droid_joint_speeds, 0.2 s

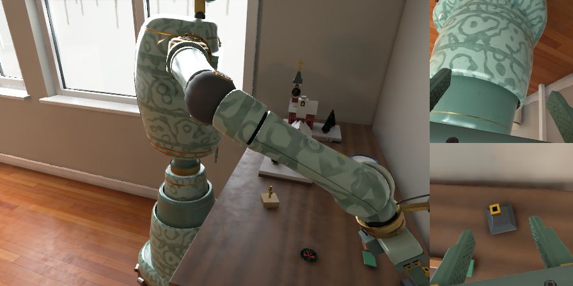R joints 88 77 -107 68 -76 34 -32, 536 -610 910, 60 2 -80, 4 -100 0, 63. L joints -42 18 14 93 -136 78 -149, 45 292 626, -1 -58 -82, 100 0 -1, 110. Torso joints 340. Base. Camera 204 -1008 1323, -7 91 -41, 100 9 1

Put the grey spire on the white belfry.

[-0.08, -0.06, 0.03, -0.12, 0.15, -0.02, -0.14, 0.43, 0.00, 0.00, 0.00, 0.00, 0.00, 0.00, 0.01, 0.00, 0.000, 0.000, 0.000, 0.00]
